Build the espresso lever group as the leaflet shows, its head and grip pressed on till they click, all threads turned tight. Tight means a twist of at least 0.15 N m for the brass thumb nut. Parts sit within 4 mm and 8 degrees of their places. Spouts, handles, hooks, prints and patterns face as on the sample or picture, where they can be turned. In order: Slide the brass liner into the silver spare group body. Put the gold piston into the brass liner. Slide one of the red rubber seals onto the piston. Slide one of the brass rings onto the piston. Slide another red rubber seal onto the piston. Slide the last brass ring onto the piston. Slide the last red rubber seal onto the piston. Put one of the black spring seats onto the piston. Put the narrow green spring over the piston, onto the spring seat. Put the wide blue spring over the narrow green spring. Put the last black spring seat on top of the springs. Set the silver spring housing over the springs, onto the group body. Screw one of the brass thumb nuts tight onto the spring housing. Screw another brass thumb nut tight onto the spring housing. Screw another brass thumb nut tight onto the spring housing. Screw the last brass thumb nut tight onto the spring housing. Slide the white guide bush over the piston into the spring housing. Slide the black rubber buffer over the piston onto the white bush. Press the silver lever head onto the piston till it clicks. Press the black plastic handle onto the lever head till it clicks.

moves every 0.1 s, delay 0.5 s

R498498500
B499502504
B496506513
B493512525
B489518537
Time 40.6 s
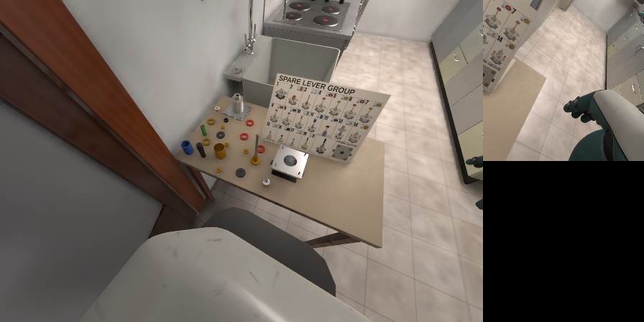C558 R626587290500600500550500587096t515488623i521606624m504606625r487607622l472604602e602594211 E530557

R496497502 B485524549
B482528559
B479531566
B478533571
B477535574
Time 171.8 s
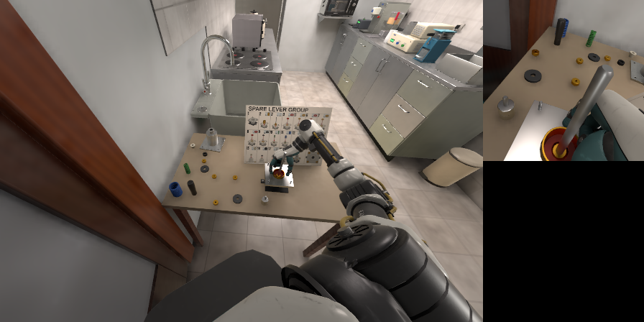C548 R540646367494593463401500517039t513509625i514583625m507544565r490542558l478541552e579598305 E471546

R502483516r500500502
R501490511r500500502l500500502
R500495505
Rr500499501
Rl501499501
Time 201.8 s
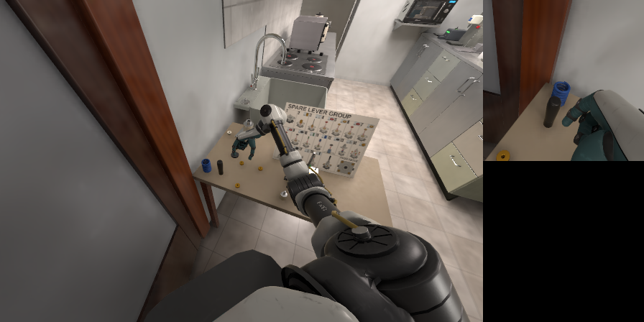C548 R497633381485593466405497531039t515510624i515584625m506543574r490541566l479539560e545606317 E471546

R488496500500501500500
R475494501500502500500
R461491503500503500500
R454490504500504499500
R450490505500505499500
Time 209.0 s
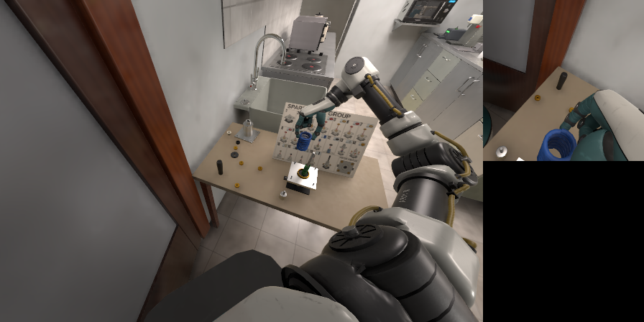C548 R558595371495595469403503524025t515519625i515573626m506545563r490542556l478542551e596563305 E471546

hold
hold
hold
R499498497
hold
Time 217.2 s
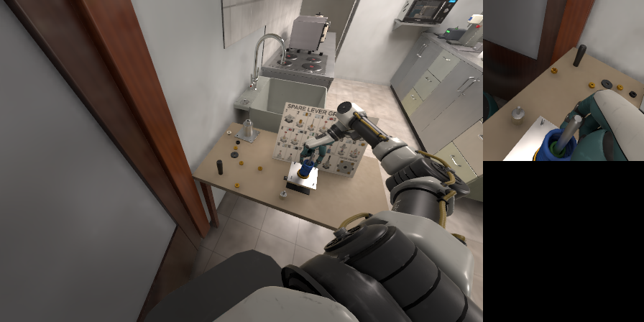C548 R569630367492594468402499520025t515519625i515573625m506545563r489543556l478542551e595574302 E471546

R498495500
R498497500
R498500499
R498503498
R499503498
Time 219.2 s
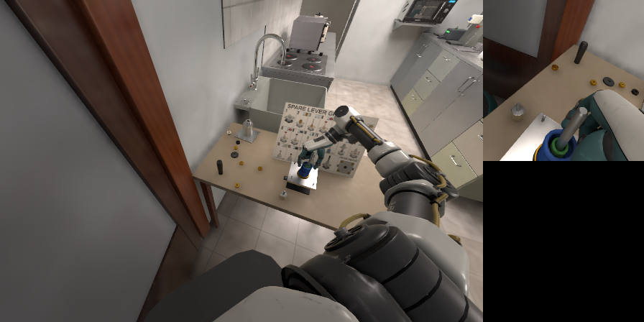C548 R568634368492594468402498520036t515512625i515581625m506544565r490542558l478541552e594577303 E471546

R502476509m500500501r500500502
R503476515
R503482518
R500490512
hold
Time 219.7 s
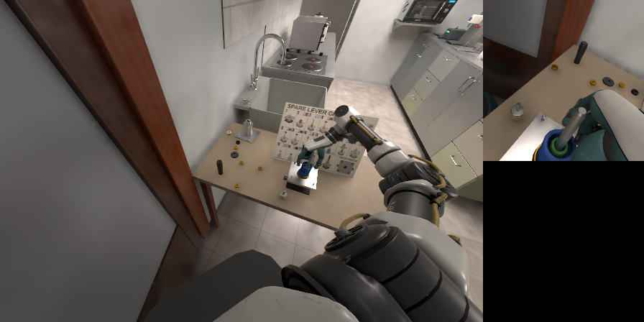C548 R568633368492594468402498520039t515509625i515584625m506544573r490540564l479538558e594577303 E471546

hold
R500498497
hold
Ri500501500
Rt500495500i499507501
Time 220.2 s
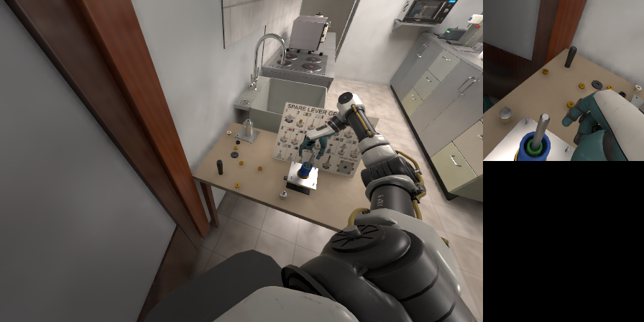C548 R570625375492594468402498520039t515509625i515584625m506543574r490540566l479539559e587580310 E471546

Rt500488500i499514500
Rt500482499i500518499
Rt501483498i501514498
Ri501508498
hold
hold
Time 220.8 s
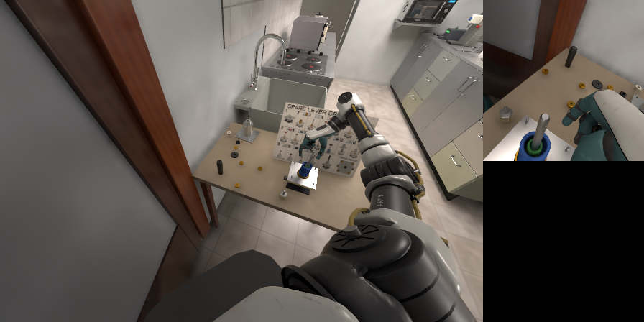C548 R570625375492594468402498520041t515509625i515586626m506543574r490540566l479539559e586580310 E471546

hold
R489498506500505500500t500511501i500489500
R478498515500511500500i500488500
R467498523500517500500t500513501i500489499
R462498527500520500500t500510496i500489487
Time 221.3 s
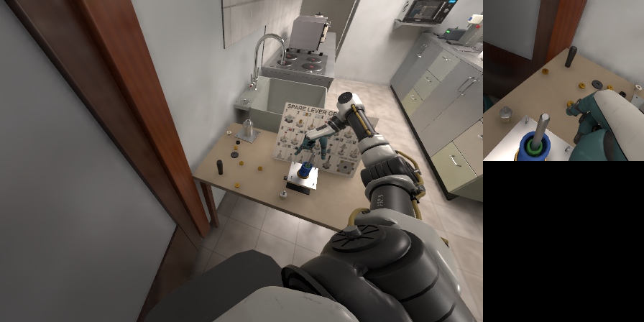C548 R570625375492594468402498520070t515488623i515603625m506543574r490540566l479539559e586580310 E471546

R460500527500521501500t500512489i501488482
R461502526500521501500t500513483
R462504523500521501500t500508495i499501503r500500499
R464506519500521500500t499501496i499500499r500500501
R467508515500521500500t499500499i500498498r500501500
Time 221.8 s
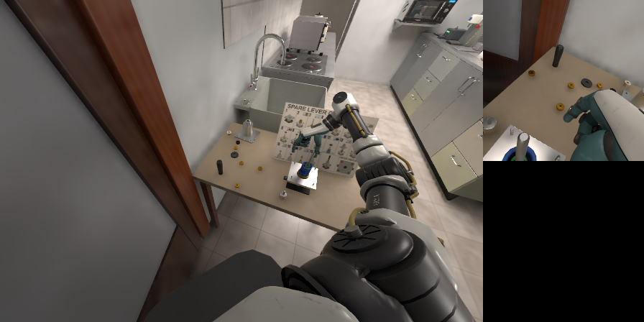C548 R563625380488594469405499532053t516499624i515590625m506543574r490540566l479539559e584582311 E471546

R468510513500521500500t499503497i501494494m500500498r500500499l500501499
R469512511500522500500t500501496i500501498m500500501r500500499l500500501
R469514510500522500500t500502498i500500499m499500500l500500501
R470515508501521501500t501499497i500503500m500500501r500500501
R471515507500521501500
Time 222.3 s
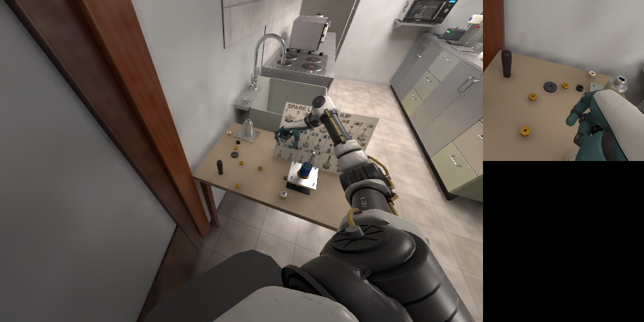C548 R544627394477594474423498564032t516515613i515580613m506543574r490540566l479539559e577590313 E471546

R471515507500521500500
R471515507500521500500
R470516507500521500500
R471516507500521500500
R470516507500522500500
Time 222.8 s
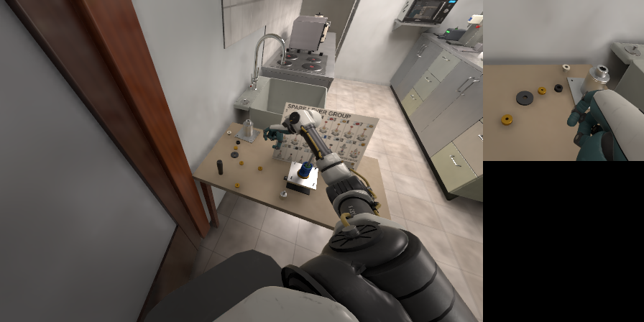C548 R528634400468593484451498587029t515516608i516577607m506543574r490540565l479539560e570601309 E471546

R471516507500522500500
R470516507500521500500
R471516507500521500500
R471515507500521499500
R471515507500521499500
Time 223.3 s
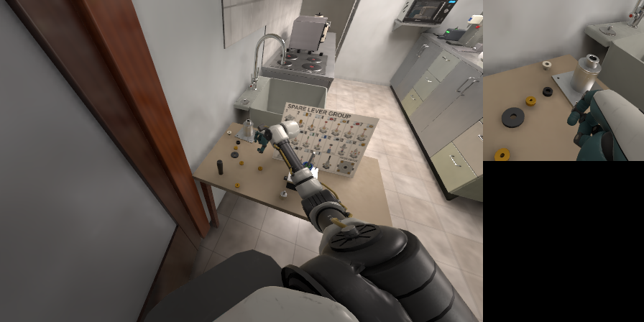C548 R514643405464593496485499599031t516515607i516579608m506544574r490540566l479539560e553614306 E471546

R471515507500521500500
R471515507500521500500
R476511505500517500500
R482507503500512500500
R491503501501507500500
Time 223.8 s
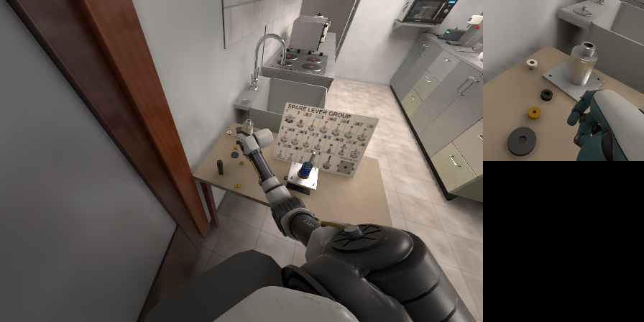C548 R499651410464593509522500598031t516515607i516579608m506544574r490540566l479539560e530620304 E471546

hold
hold
hold
hold
hold
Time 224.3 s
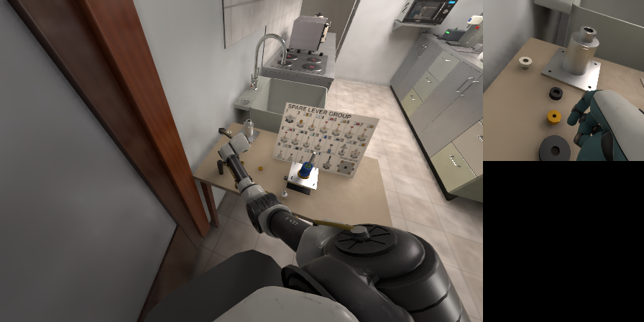C548 R487658414468593518550501586031t516515607i516579608m506544574r490540566l479539560e513616305 E471546

R500498499
R501498500
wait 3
R500507499
R500516500
R500519499
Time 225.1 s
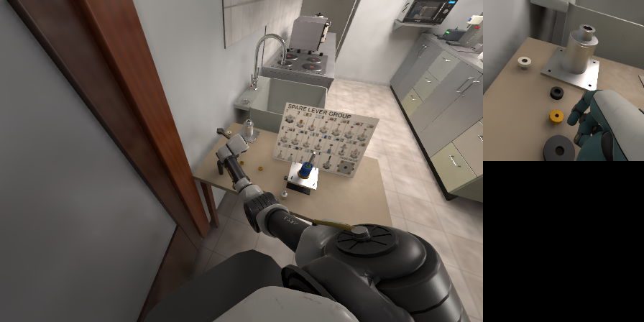C548 R487659414468593520553500585031t516515607i516579608m506544574r490540566l479539560e511616305 E471546

R499515499500500500500
R499511499
R500507499
R500503498
R500501498
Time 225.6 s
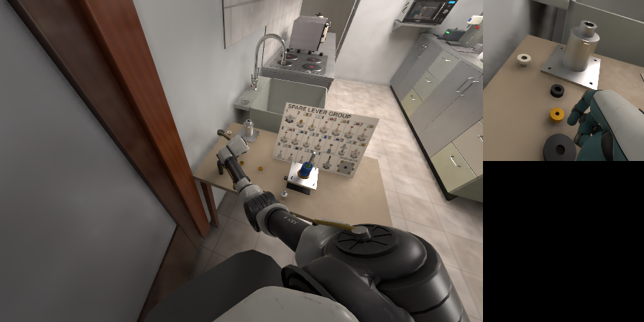C548 R487662414468593520553500585031t516515607i516579608m506544574r490540566l479539560e511615306 E471546

hold
hold
Rt500505500i500495500
hold
R500499499i500495500
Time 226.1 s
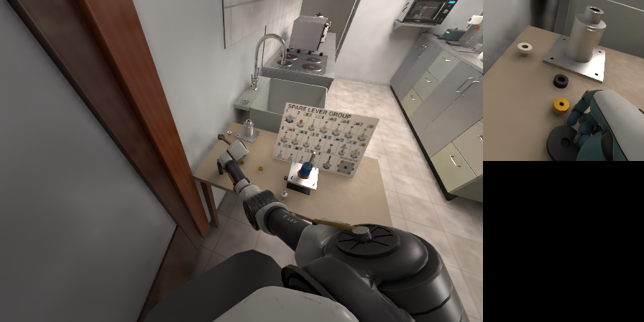C548 R487668415468593520553500585030t516516607i516579608m506544574r490540566l479539560e511615307 E471546

Rt500504500i501495500
Rt499500500i500499500
Rt500502499i501497499m500500498r500500498l500501498
Rt500505498i501495498m500500497r500500497l501500497
Rt500505499m500500497l501500497
Rt500503499i500497499m500500497r500500497l501500497
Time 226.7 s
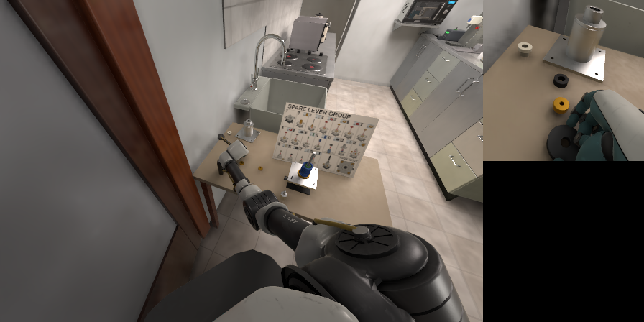C548 R487668415468593520553500585025t517519607i516574608m506544574r490540566l479539560e511614307 E471546

Rt500502500m500500497r500500497
Rm500500497l500500498
Rm500500497r500501498l500501498
R500497499
R500491498
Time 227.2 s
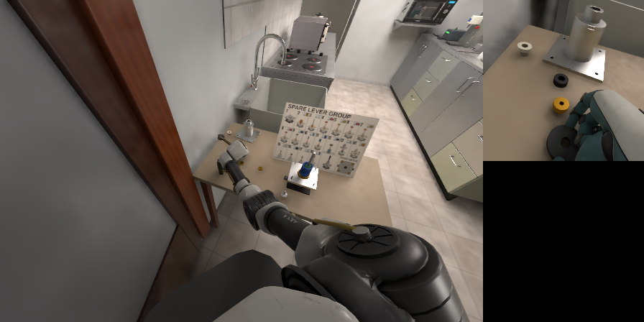C548 R487668415468593519553500585023t517520606i517573607m506544571r490540563l479539557e511614307 E471546

R500483499
R499479499
R499480499
R500487498t500503499
R500493499t500504499i501496499m500501499r499501499
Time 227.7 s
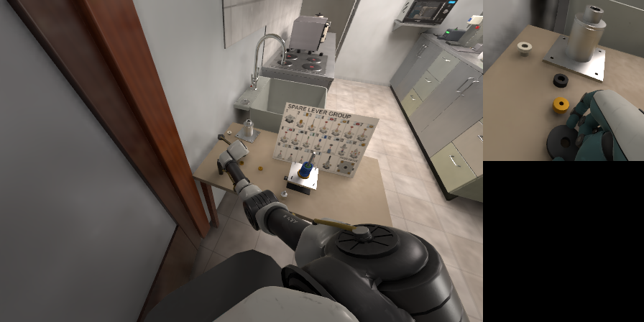C548 R487668414468593519553500585023t517520607i517573607m506544567r490541560l479540554e511614307 E471546

Rm500501498r500501498l500501498
Rt500505499i501495499m500501497
Ri500494499r500501498
R505493497500497500500t500506498m500500498r499501498l500501499
R515484494500492500500t501507498i501493498
